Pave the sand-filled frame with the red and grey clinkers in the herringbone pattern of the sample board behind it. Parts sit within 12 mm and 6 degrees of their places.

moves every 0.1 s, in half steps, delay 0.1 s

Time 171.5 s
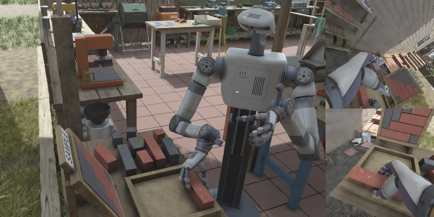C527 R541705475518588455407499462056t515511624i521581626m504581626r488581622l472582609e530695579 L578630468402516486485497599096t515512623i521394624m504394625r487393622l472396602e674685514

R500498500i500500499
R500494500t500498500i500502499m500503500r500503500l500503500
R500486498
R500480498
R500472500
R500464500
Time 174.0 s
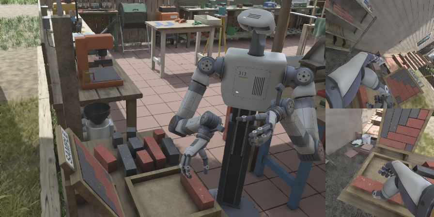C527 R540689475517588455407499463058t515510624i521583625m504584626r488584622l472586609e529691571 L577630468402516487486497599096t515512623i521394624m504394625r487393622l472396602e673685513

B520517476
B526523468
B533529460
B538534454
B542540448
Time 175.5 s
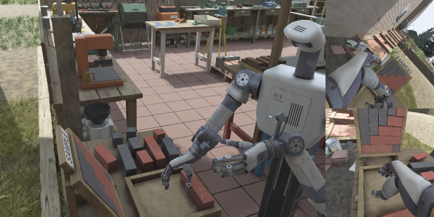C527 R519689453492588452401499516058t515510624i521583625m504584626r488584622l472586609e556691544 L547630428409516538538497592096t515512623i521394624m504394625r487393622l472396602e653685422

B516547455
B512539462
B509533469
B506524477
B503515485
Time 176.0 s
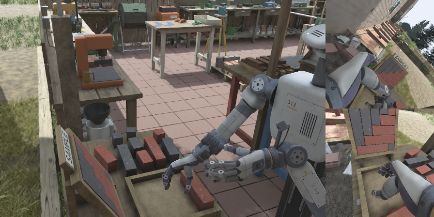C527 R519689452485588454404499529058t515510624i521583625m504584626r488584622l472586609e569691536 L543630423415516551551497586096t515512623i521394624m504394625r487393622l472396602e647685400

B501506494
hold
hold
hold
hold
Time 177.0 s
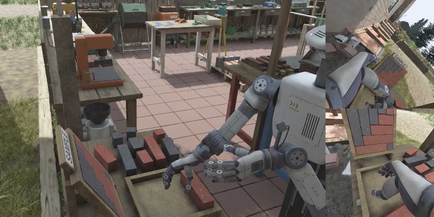C527 R519689452485588455405500531058t515510624i521583625m504584626r488584622l472586609e572691534 L543630423416516552553497585096t515512623i521394624m504394625r487393622l472396602e646685397

R464468544517488496500
R445484568523482494500
R429492586527480493500
R426498591529478493500e455456565
R427498593532478494500e457452567
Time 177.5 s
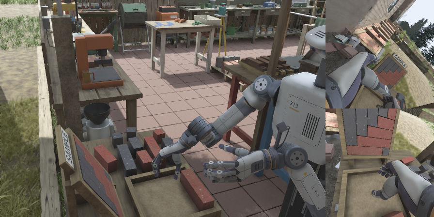C527 R506684470495596472401500516058t515510624i521583625m504584626r488584622l472586609e561683544 L543630423416516552553497585096t515512623i521394624m504394625r487393622l472396602e646685397

R429498592532478496500e465452565
R430498590532478498500e472454559
R428500590531478500500
R428500590531478500500
R428500590532478502500
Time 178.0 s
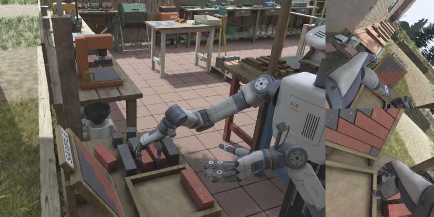C527 R489684492500600496400500499058t515510624i521583625m504584626r488584622l472586609e555673556 L543630423416516552553497585096t515512623i521394624m504394625r487393622l472396602e646685397

R430502590532478504500
R432508589532478504500
R432518589533478506500
R435528585531480507500
R444542572529480507500
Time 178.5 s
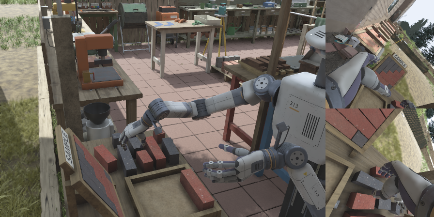C527 R470687518494596526403500478058t515510624i521583625m504584626r488584622l472586609e552662568 L543630423416516552553497585096t515512623i521394624m504394625r487393622l472396602e646685397

R457554556525482508500
R475552533518486506500
R491540513511492503500
R497524503507496502500
R500514500503498503500
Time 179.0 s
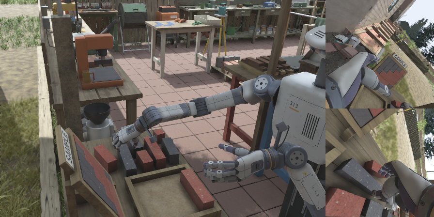C527 R464697526487591538405501468058t515510624i521583625m504584626r488584622l472586609e553663571 L543630423416516552553497585096t515512623i521394624m504394625r487393622l472396602e646685397

R500506500500498502500
hold
hold
hold
R504514499
R504528499
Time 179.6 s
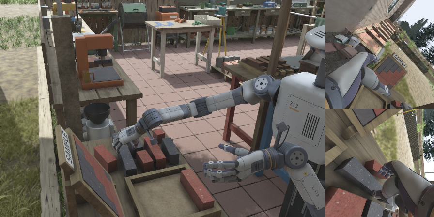C527 R463698526486591539406500467058t515510624i521583625m504584626r488584622l472586609e554663571 L543630423416516552553497585096t515512623i521394624m504394625r487393622l472396602e646685397

R504540501
R502540501
R502534500
R500524498t500501500i500499500m500499500r500498500l500498500
R498512500t500507499i500496500m500498499
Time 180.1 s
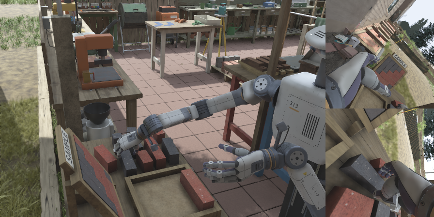C527 R464707526486591539406500467058t515510624i521583625m504584626r488584622l472586609e556666571 L543630423416516552553497585096t515512623i521394624m504394625r487393622l472396602e646685397

R500510500t500501500i500499500m500499500
Rt500509500i500495500m500497500
Rt500499500i500500501m500499500
hold
Rt500504500m500489500r500488500l500489500
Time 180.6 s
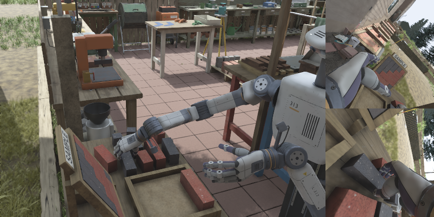C527 R464709526486591539406500467050t515516624i521581626m504581625r488582622l472584609e556667570 L543630423416516552553497585096t515512623i521394624m504394625r487393622l472396602e646685397

Rt500508500i500500499m500488500
Ri500495499m500499499r500497500l500497500
R502500501502502500500t502523495i500487498m500496498
Rt504538487i500479496m500491496
R500500500500500500500t504540484i499477495m500487496
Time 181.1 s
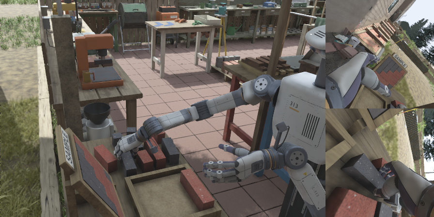C527 R464709526486591539406500467046t515519624i521579625m504580625r488575622l472577610e556667570 L543630423416516552553497585096t515512623i521394624m504394625r487393622l472396602e646685397

R500490500t504541484i499473494m500483496r500498500l500498500
R498474500r500496500l500496500e491484506
R498448500500498500500
R500416498500492502500
R511400487499482502500
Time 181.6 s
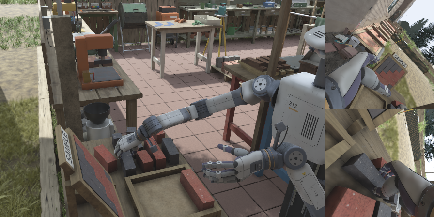C527 R464705527487591539406501466044t518521624i521579625m504579626r488572622l472574610e554663573 L542631423416517552553496585096t515512623i521394624m504394625r487393622l472396602e646685397

R526394471500472502500
R536408454500464502500
R543426442500460500500t500541483
R549454434500460500500
R552462429498460500500
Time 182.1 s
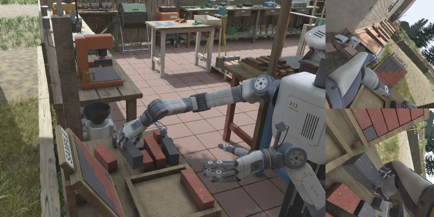C527 R469686519477591535417501445044t518521624i521579625m504579626r488572622l472574610e553658576 L543630423416516552553497585096t515512623i521394624m504394625r487393622l472396602e646685397

R555470424498460500500
R557474424498460500500
R557482424500460500500
R557486424500460500500
R555488424500460500500
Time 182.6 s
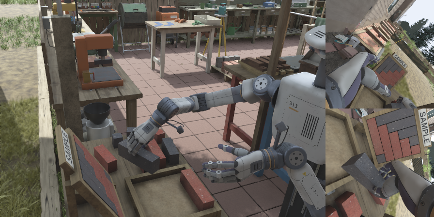C527 R481681500466591525441500419044t517521624i521579625m504579626r488572622l472574610e553658575 L543630423416516552553497585096t515512623i521394624m504394625r487393622l472396602e646685397

R555488424498458500500
R556490426498460500500
R556492428498460500500t499541483m501484495
R557490426500460500500
R557490426500460500500
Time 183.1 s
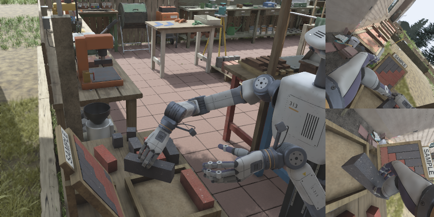C527 R494681481460591512472500404044t517521624i521579626m504579626r488572622l472574610e551661570 L543631423416516552552496585096t515512623i521394624m504394625r487393622l472396602e646685397

R556490426500460500500
R554492427498460500500
R554490427498460500500
R554490429500460500500
R553490431500462500500
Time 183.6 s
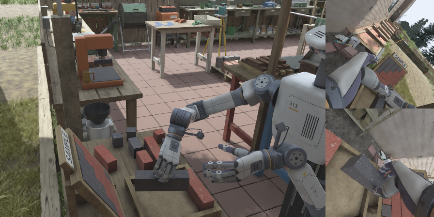C527 R508681460458591496511501401044t514521624i522579626m505580626r488572622l472574610e547663557 L543631423416516552552496585096t515512623i521394624m504394625r487393622l472396602e646685397

R548490438500466500500
R537490451498474499500t503540483
R527490468498482500500
R518492481498488500500
R512492491
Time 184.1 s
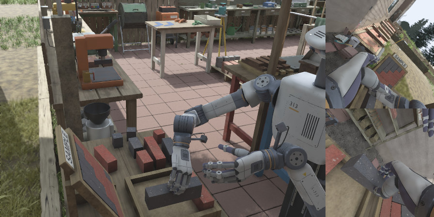C527 R517681446461591486534501406044t515521624i522579626m505580626r488572622l472574610e546664548 L543631423416516552552496585096t515512623i521394624m504394625r487393622l472396602e646685397

R507490496500496500500
R504490501500498500500
R504490501
hold
hold
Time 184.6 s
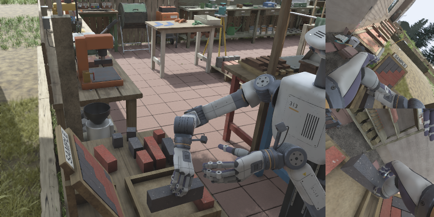C527 R518681445461591485537500407044t515521624i522579626m505580626r488572622l472574610e546664547 L543631423416516552553496585096t515512623i521394624m504394625r487393622l472396602e646685397

hold
hold
R505488503
hold
R505488503
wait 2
R501506506498502500500t503540484
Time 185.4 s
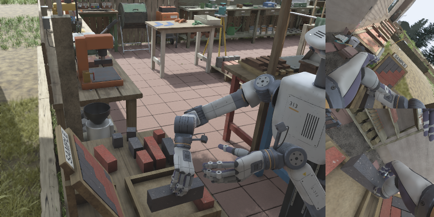C527 R518681445461591485537500407044t515521624i522579626m505580626r488572622l472574610e546664547 L543631423416516552553496585096t515512623i521394624m504394625r487393622l472396602e646685397

R500522508496502499500
R502536510496502499500
R508536506
R511532503
R511528501
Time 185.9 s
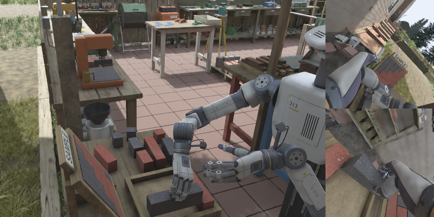C527 R518690447462591484536498407044t515521624i522579626m505580626r488572622l472574610e548667550 L543631423416517552553496585096t515512623i521394624m504394625r487393622l472396602e646685397

R506522500
R506520500
R506520499
R505522497
R505522497
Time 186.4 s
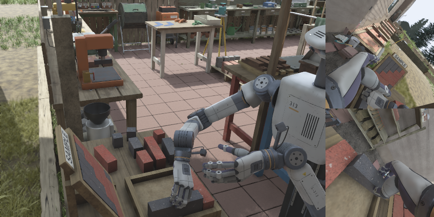C527 R519698446462591484536498407044t515521624i522579626m505580626r488572622l472574610e551670551 L543631423416516552553496585096t515512623i521394624m504394625r487393622l472396602e646685397

R505518497
R505512497
R503506497
R504500499
hold
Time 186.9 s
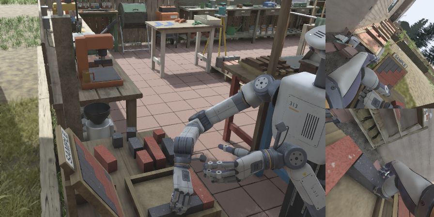C527 R519703445462591484536498407044t515521624i522579626m505580626r488572622l472574610e553672551 L543630423416516552553496585096t515512623i521394624m504394625r487393622l472396602e646685397

hold
R502500501t501522494i499486498m500491498
Rt501500500i500500501m500499500
Rt500498500i500502500m500502500r500502500l500502500
Rt500496500i500504500m500504500r500505500l500505500
Rt500492499i500505499m500505499r500508500l500507500
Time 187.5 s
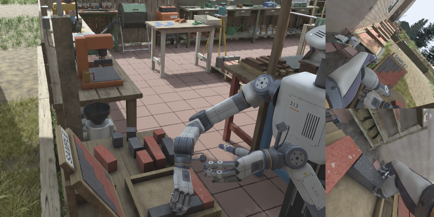C527 R519703445461591483536498407049t515518624i522581626m505582626r488573622l473575610e553672551 L543630423416516552553497585096t515512623i521394624m504394625r487393622l472396602e646685397

Rt500493500i500503500m499503500
R502500501m499500500r500506500l500505500
R500496500i499497500m499497500
R500490500t500499500i499498499m500498499r500503500l500504500
R500484500
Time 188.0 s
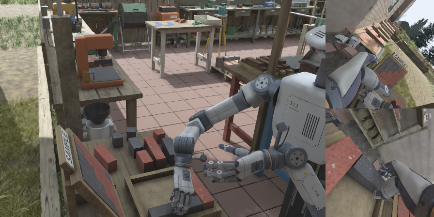C527 R519703445461591483536498407058t515510624i521583626m504584626r488582622l472584610e553672551 L543630423416516552553497585096t515512623i521394624m504394625r487393622l472396602e646685397

R499472504500502500500i500501500
R496458509500508500500
R488454528500516500500m500501500r500501500
R477462557502526500500
R466476587502536500500l500501500
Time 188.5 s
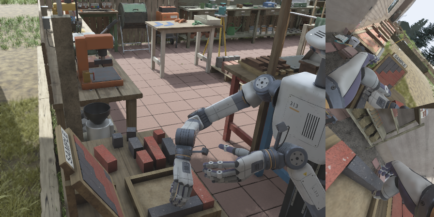C527 R518694449460591486528498404059t515510624i521584625m504584625r488584622l473586610e551670552 L543630423416516552553497585096t515512623i521394624m504394625r487393622l472396602e646685397

R462490601500540500500
R459498607500540500500
R459500605500540500500
R457500606502540500500t500499500i500501500r500501500
R457500606502540500500
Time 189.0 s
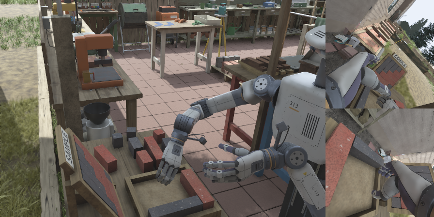C527 R507692478459591503490498400059t515510624i521584625m504584625r488584622l472587610e557664575 L543630423416516552553497585096t515512623i521394624m504394625r487393622l472396602e646685397

R457500606500540500500
R457500608500542500500
R457500606500540500500t500499500m500501500
R457500606502540500500
R457500606502540500500
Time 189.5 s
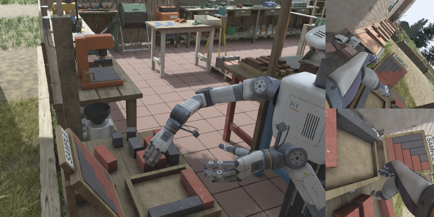C527 R496692506462591517457499410061t515509624i521585625m504585625r488585622l473587610e563654591 L543630423416516552553497585096t515512623i521394624m504394625r487393622l472396602e646685397

R457500606500542500500
R455500608500542500500r500501500l500501500
R455500608502540500500
R455500606502540500500t500499500i500501500m500501500
R457500606500540500500l500501499
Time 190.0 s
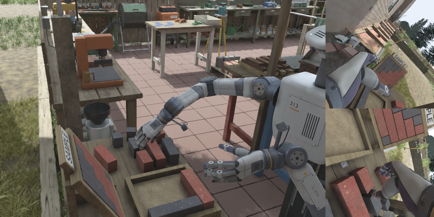C527 R486692531470591528430499428061t515509624i521585625m504585625r488586622l472588610e567645599 L543630423416516552553497585096t515512623i521394624m504394625r487393622l472396602e646685397

R455500606500540500500l500500499
R455500608500542500500
R455500608500542500500r500501500
R455500608502540500500
R455500608501540498500l500500501
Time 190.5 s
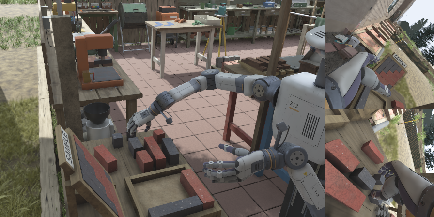C527 R474692561483591537408499461063t515508624i521585625m504586625r488586622l473588609e569636604 L543630423416516552553497585096t515512623i521394624m504394625r487393622l472396602e646685397

R455500608500540500500
R458506602500540500500
R462514592500536500500
R470524569500528500500l500501499
R482526542502518500500
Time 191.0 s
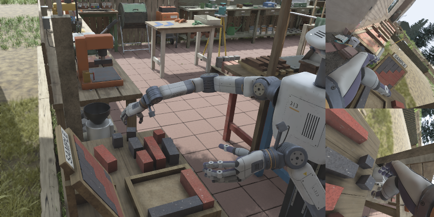C527 R466694584496592539401500490063t515508624i521585625m504586625r488586622l473588610e568641601 L543630423416516552553497585096t515512623i521394624m504394625r487393622l472396602e646685397

R492524518502512500500l500501500
R497516505502506501500
R500510500
Rl500499500
R500500500500500500500
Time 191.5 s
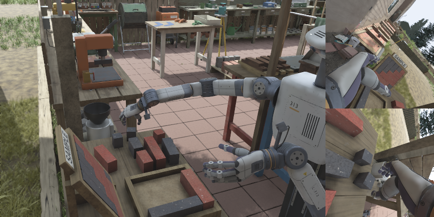C527 R464698588499591540400500497063t515508624i521585625m504586625r488586622l473589609e566646598 L543630423416516552553497585096t515512623i521394624m504394625r487393622l472396602e646685397

hold
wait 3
R498502499
hold
hold
hold
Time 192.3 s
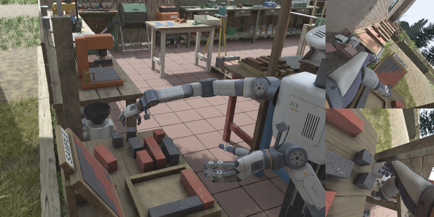C527 R464698588499591540400500497063t515508624i521585625m504586625r488586622l473589609e566646598 L543630423416516552553497585096t515512623i521394624m504394625r487393622l472396602e646685397

R500500500
hold
R500502500
R500514500
R498528500500502500500
R498538500
R498540500
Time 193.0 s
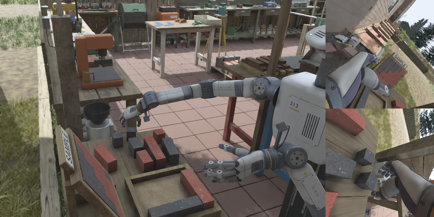C527 R464702588499591540400500498063t515508624i521585625m504586625r488586622l473589609e566648597 L543630423416516552553497585096t515512623i521394624m504394625r487393622l472396602e646685397

R500534500
R500526500t500501500r500497500l500497500
R500516500t500507500i500497500m500499500
R500508500t500502500i500498500m500498500
Rt500508500i500496500
